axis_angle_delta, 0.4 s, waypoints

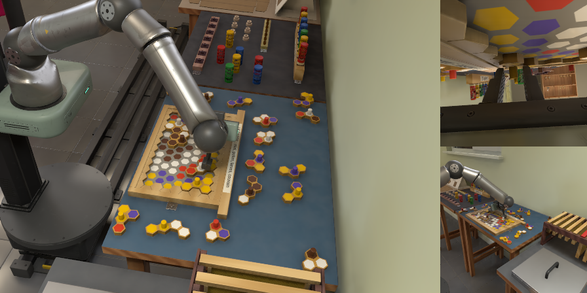R 614 -71 34, 2 86 -51, -100 2 0, 26. Base. Camera 700 -995 779, -7 74 -67, 99 14 6

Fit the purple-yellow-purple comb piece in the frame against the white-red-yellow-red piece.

position: 0.1 0.4 2.3; rotation: -0.84 -0.23 0.49 1.5
base: 0.0 0.0 0.0
